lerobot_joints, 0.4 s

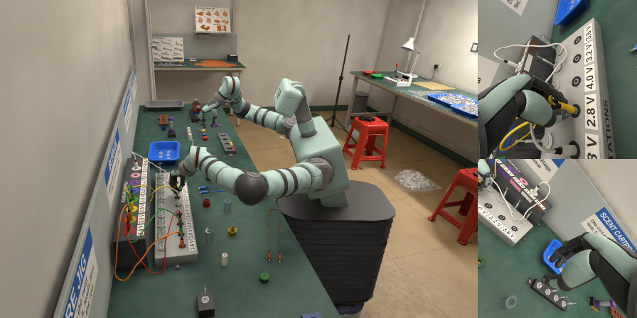R joints 99 60 -28 113 125 -139 107, 559 -156 225, 0 0 -100, 98 17 0, 21, tips 13 22 105, 20 56 105, 6 56 105. L joints 110 72 -81 105 92 -61 44, 647 158 67, 10 10 -99, -81 59 -2, 0, tips 12 -33 104, 21 -51 106, 5 -41 103. Torso joints 70. Base. Camera 423 1214 747, -1 -89 -45, -100 -2 5
{"right_j1.pos": 98.6, "right_j2.pos": 60.3, "right_j3.pos": -27.6, "right_j4.pos": 113.4, "right_j5.pos": 125.1, "right_j6.pos": -139.4, "right_j7.pos": 107.0, "right_grip.pos": 26, "right_thumb_x.pos": 12.6, "right_thumb_y.pos": 22.3, "right_thumb_z.pos": 104.7, "right_index_x.pos": 19.9, "right_index_y.pos": 56.2, "right_index_z.pos": 105.2, "right_middle_x.pos": 5.6, "right_middle_y.pos": 56.0, "right_middle_z.pos": 105.2, "left_j1.pos": 110.2, "left_j2.pos": 71.8, "left_j3.pos": -80.5, "left_j4.pos": 104.5, "left_j5.pos": 92.1, "left_j6.pos": -61.4, "left_j7.pos": 43.7, "left_grip.pos": 0, "left_thumb_x.pos": 11.9, "left_thumb_y.pos": -33.4, "left_thumb_z.pos": 103.5, "left_index_x.pos": 21.1, "left_index_y.pos": -50.7, "left_index_z.pos": 106.1, "left_middle_x.pos": 5.5, "left_middle_y.pos": -41.4, "left_middle_z.pos": 103.3, "t1.pos": 70.4, "forward.pos": 0.0, "left.pos": 0.0, "turn_left.pos": 0.0}

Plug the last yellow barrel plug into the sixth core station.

{"right_j1.pos": 98.7, "right_j2.pos": 60.2, "right_j3.pos": -27.7, "right_j4.pos": 113.3, "right_j5.pos": 125.1, "right_j6.pos": -139.4, "right_j7.pos": 107.0, "right_grip.pos": 27, "right_thumb_x.pos": 13.2, "right_thumb_y.pos": 22.0, "right_thumb_z.pos": 104.6, "right_index_x.pos": 20.4, "right_index_y.pos": 56.8, "right_index_z.pos": 105.1, "right_middle_x.pos": 5.6, "right_middle_y.pos": 56.4, "right_middle_z.pos": 105.1, "left_j1.pos": 107.1, "left_j2.pos": 74.5, "left_j3.pos": -79.9, "left_j4.pos": 112.0, "left_j5.pos": 75.9, "left_j6.pos": -57.7, "left_j7.pos": 52.1, "left_grip.pos": 0, "left_thumb_x.pos": 14.1, "left_thumb_y.pos": -45.5, "left_thumb_z.pos": 98.9, "left_index_x.pos": 18.4, "left_index_y.pos": -39.9, "left_index_z.pos": 102.0, "left_middle_x.pos": 5.1, "left_middle_y.pos": -38.1, "left_middle_z.pos": 101.7, "t1.pos": 70.1, "forward.pos": 0.0, "left.pos": 0.1, "turn_left.pos": 0.0}
